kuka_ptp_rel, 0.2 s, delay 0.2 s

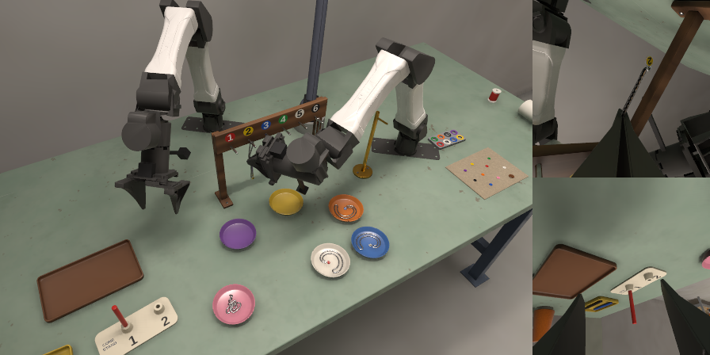R joints 1 11 99 34 91 0, 490 -293 113, 59 0 -81, -2 100 -2, 75. L joints 38 27 101 -10 19 -13, 338 -114 136, -35 -93 -15, 92 -31 -23, 1. Camera 989 42 789, -68 -12 -73, -18 98 0

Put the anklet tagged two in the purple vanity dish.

L: PTP_REL {A1 -1.42, A2 0.29, A3 -3.62, A4 7.87, A5 -1.50, A6 -3.40}
L: GRIP(0.0)
